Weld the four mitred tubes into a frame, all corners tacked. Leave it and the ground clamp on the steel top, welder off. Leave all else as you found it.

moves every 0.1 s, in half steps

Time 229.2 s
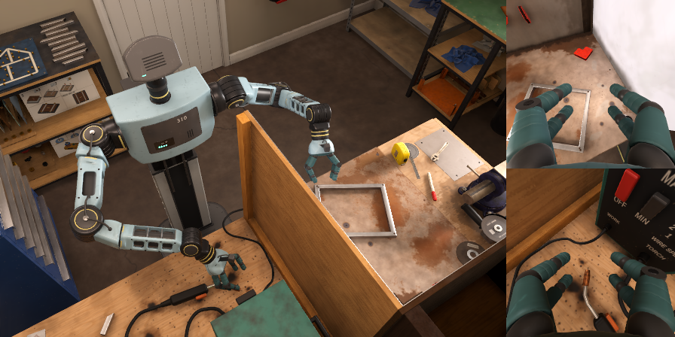C555 R482830373558578477470495405055t519464631i519536631m481536631r481464631e375766390 L557796449509570430401500487052t519534631i519466631m481465631r481535631e520794547

R588486519496546472500
R590486518496546472500
R586484517496544475500
R561488513496534480500
hold
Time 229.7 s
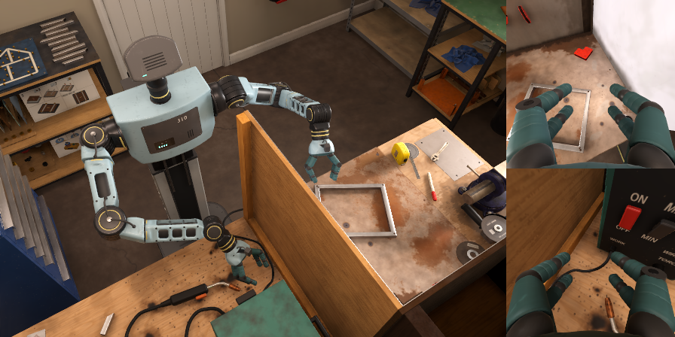C555 R499828375561568459444500417055t519464631i519536631m481536631r481464631e389774394 L557797449509570430401500487052t519534631i519466631m481465631r481535631e520794547

R510496504
hold
hold
hold
R512504478
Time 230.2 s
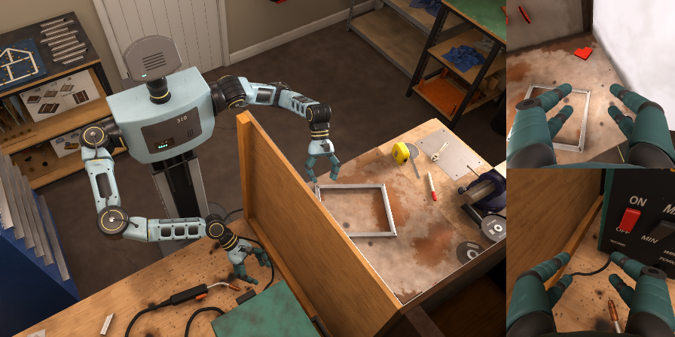C555 R499827375561567457442500418055t519464631i519536631m481536631r481464631e391775395 L557796449509570430401500488052t519534631i519466631m481465631r481535631e520794547

R525508458
R532510442
R530508444
R524504454
R516502465
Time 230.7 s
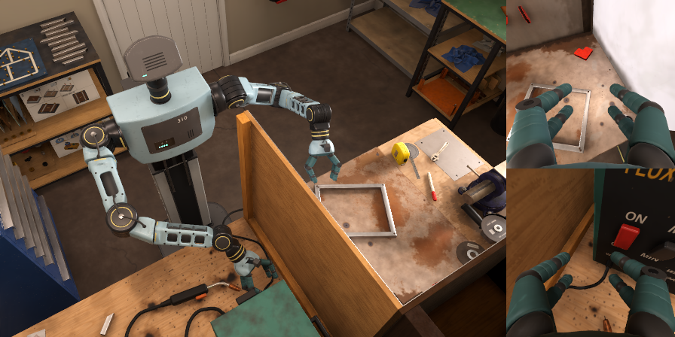C555 R505829366561567457442500418055t519464631i519536631m481536631r481464631e397775397 L557797448509570430401500487052t519534631i519466631m481465631r481535631e520794547

R512498475
R508498480
R506498484
R502500491
R492498512
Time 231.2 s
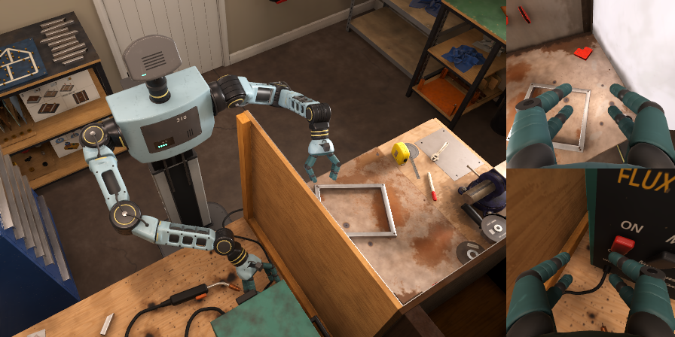C555 R507829363561567457442500419052t519464631i519532630m481536631r481464631e400775399 L557796449509570429401500488052t519534631i519466631m481465631r481535631e520794547

R480496533i500505501
R461492562
R448486583i500502500
R453484571i500499500
Ri500499500e476494491
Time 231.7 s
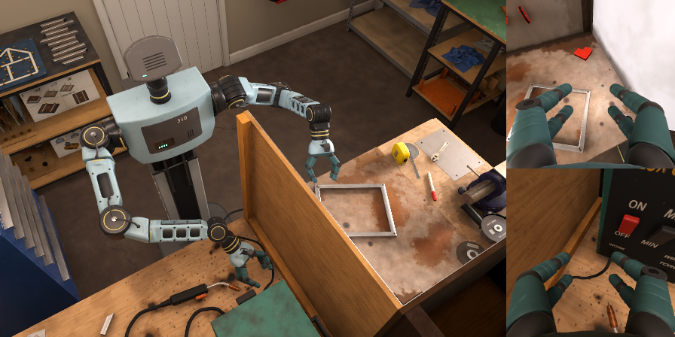C555 R501828373561567457442500418056t519464631i519536631m481536631r481464631e392775396 L557796449509570429401500488052t519534631i519466631m481465631r481535631e520794547

hold
R495500506
hold
R496498502
R490496505500498500500
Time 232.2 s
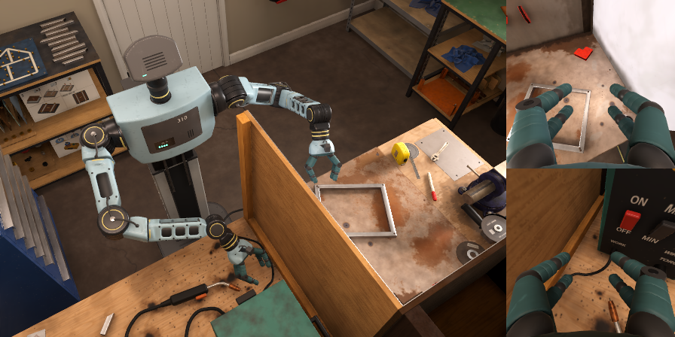C555 R499828375561567457442500418055t519464631i519536631m481536631r481464631e391775395 L557797448509570430401500488052t519534631i519466631m481465631r481535631e520794547

R465488514503492503500
R439478525505482507500
R415470533505476510500
R404468539506474511500
R400468541506472511500
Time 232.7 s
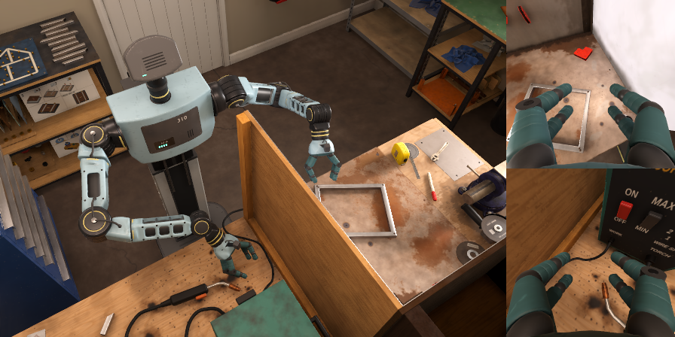C555 R487823381562571466452500412055t519464631i519536631m481536631r481464631e380771392 L557796449509570429401500488052t519534631i519466631m481465631r481535631e520794547

R404470542506472511500
R428476531506480508500
hold
hold
R493498505501498501500
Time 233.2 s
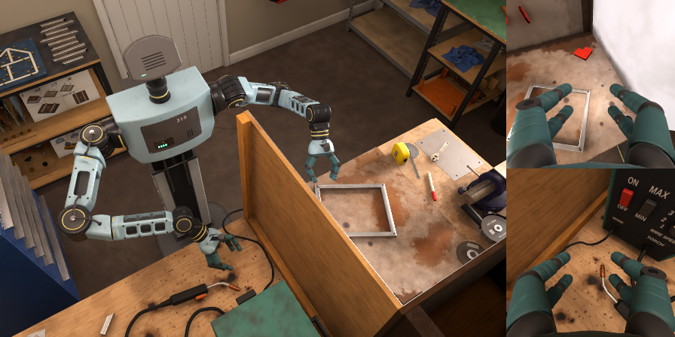C555 R476820385562574475462500408055t519464631i519536631m481536631r481464631e367766390 L557796449509570429401500488052t519534631i519466631m481465631r481535631e520794547

R497500503
hold
hold
hold
hold
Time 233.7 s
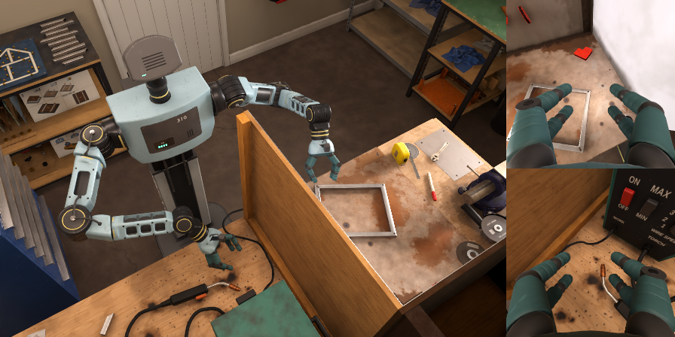C555 R476820385562574475462500407055t519464631i519536631m481536631r481464631e367766390 L557796449509570430401500488052t519534631i519466631m481465631r481535631e520794547

hold
hold
hold
hold
hold
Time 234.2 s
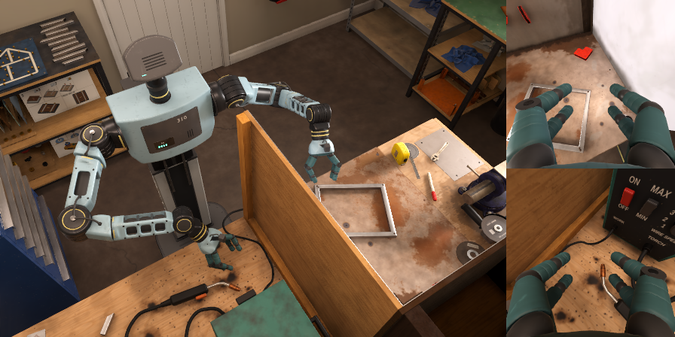C555 R476820385562574475462500407055t519464631i519536631m481536631r481464631e367766390 L557796449509570430401500488052t519534631i519466631m481465631r481535631e520794547

done
